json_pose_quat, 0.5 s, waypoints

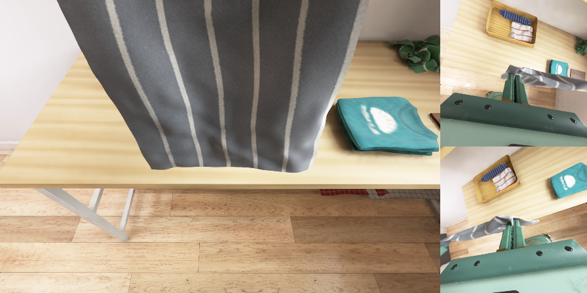R 383 -106 1255, 53 13 -84, -11 -97 -21, 2. L 385 129 1254, 53 -13 -84, -3 -99 14, 2. Base. Head 0 54. Camera 194 0 1237, 58 0 -81, 0 -100 0
{"right": {"position": [0.383, -0.106, 1.255], "rotation": [0.088, -0.956, 0.081, -0.269], "gripper": 0.002}, "left": {"position": [0.385, 0.129, 1.254], "rotation": [0.072, 0.958, 0.005, 0.276], "gripper": 0.002}, "base": [0.000, 0.000, 0.000], "head": [0.000, 0.949]}

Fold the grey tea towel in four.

{"right": {"position": [0.384, -0.106, 1.254], "rotation": [0.089, -0.956, 0.081, -0.269], "gripper": 0.000}, "left": {"position": [0.386, 0.129, 1.253], "gripper": 0.005}}
